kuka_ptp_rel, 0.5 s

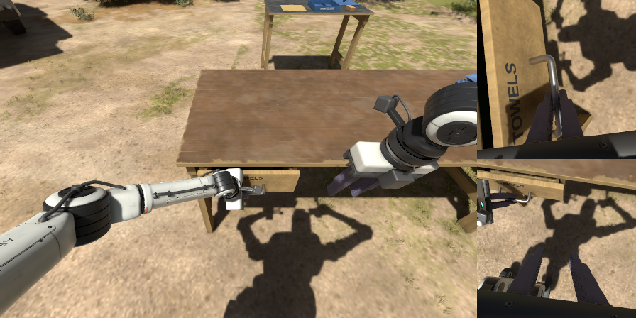R joints 78 67 -79 128 79 -83 59, 406 -247 962, 21 9 -97, 3 -100 -8, 46. L joints 55 9 -95 62 42 -40 -21, 561 -28 693, 42 -29 -86, -90 -1 -44, 12. Torso joints 399. Base. Head 0 49. Camera 147 1 1365, 66 0 -75, 0 -100 0

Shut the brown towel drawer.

L: PTP_REL {A1 0.18, A2 -0.68, A3 0.27, A4 -2.25, A5 1.62, A6 1.21, A7 -1.96}
L: GRIP(7.7)
